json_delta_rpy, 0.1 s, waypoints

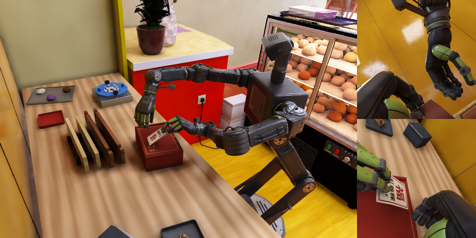R 643 18 154, -2 -3 -100, 47 88 -4, 35, tips 15 22 124, 21 72 125, 4 72 125, -13 73 121, -27 74 109. L 575 92 156, 92 14 -36, -36 -2 -93, 0, tips 15 -42 124, 24 -53 125, 6 -53 125, -10 -42 56, -22 -42 51. Base. Camera 678 1059 820, -14 -84 -52, -99 15 3

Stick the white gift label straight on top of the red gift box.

{"right": {"position": {"x": -0.2, "y": 1.6, "z": -1.1}, "rotation": {"roll": -0.4, "pitch": -0.2, "yaw": 0.3}, "grip": 0.36, "thumb": {"thumb_x": 0.1, "thumb_y": -0.3, "thumb_z": 0.2}, "index": {"index_x": 0.0, "index_y": -0.2, "index_z": 0.0}, "middle": {"middle_x": 0.0, "middle_y": 0.4, "middle_z": 0.0}, "ring": {"ring_x": 0.0, "ring_y": 0.2, "ring_z": 0.0}, "little": {"little_x": 0.2, "little_y": 0.4, "little_z": 0.0}}, "left": {"position": {"x": 4.8, "y": -47.1, "z": -9.4}, "rotation": {"roll": -1.2, "pitch": -1.1, "yaw": 2.3}, "thumb": {"thumb_x": 1.2, "thumb_y": -12.2, "thumb_z": -4.4}, "index": {"index_x": -1.8, "index_y": 6.4, "index_z": -2.8}, "middle": {"middle_x": -1.0, "middle_y": 6.3, "middle_z": -3.8}, "ring": {"ring_x": -0.1, "ring_y": -0.2, "ring_z": -0.2}, "little": {"little_x": 0.6, "little_y": 0.9, "little_z": 0.6}}, "base": {"forward": 0.5, "left": 0.5, "turn_left": 0.0}}
